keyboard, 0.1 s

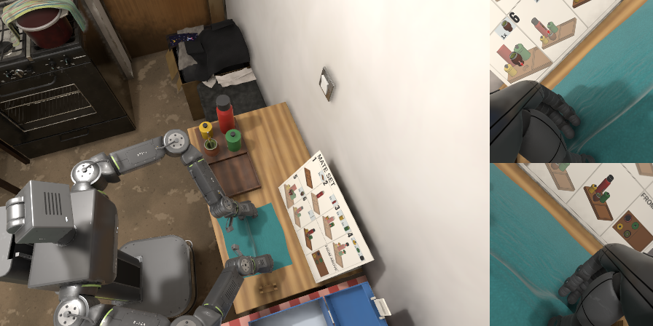R 24 1287 194, 2 100 1, 96 -2 28, 22, tips 12 10 105, 17 45 106, 4 45 106, -10 42 103, -24 43 92. L -33 1287 382, 1 100 0, -96 1 -27, 30, tips 12 -9 104, 18 -56 105, 4 -48 105, -10 -39 102, -24 -41 92. Base. Camera 1300, -4 90 44, 100 4 0

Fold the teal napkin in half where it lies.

R> x2 middle 0 -2 0 L> x12 thumb 0 -8 -1 index 0 5 -1 ring 0 -4 0 little 0 -4 0
